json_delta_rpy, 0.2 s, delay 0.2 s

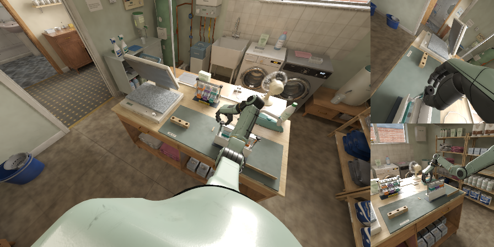R 723 125 256, 1 0 -100, 18 98 0, 33, tips 19 30 149, 31 82 150, 8 83 150, -13 48 80. Base. Camera 95 40 944, 54 33 -78, 53 -85 0

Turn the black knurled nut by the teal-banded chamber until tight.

{"arm": {"position": {"x": 0.1, "y": 0.0, "z": 0.1}, "rotation": {"roll": 0.0, "pitch": -0.3, "yaw": 11.0}}}
